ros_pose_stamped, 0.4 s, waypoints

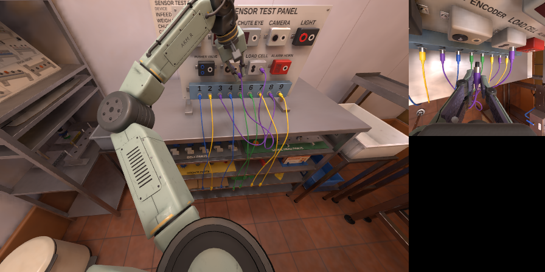R 799 -26 1109, 37 -38 -85, 19 -86 47, 13. Base. Head 10 45. Camera 236 14 1313, 70 12 -71, 17 -99 0
pose: {position: {x: 0.7987, y: -0.0256, z: 1.1094}, orientation: {x: 0.952, y: 0.137, z: 0.160, w: 0.222}}
gripper: {position: 0.0133}
base: {forward: 0.0000, left: 0.0000, turn_left: 0.000}
head: {pan: 0.173, tilt: 0.785}

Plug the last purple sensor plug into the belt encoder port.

pose: {position: {x: 0.7996, y: -0.0251, z: 1.1087}, orientation: {x: 0.951, y: 0.141, z: 0.161, w: 0.222}}
gripper: {position: 0.0004}
base: {forward: 0.0001, left: 0.0000, turn_left: 0.000}
head: {pan: 0.172, tilt: 0.784}
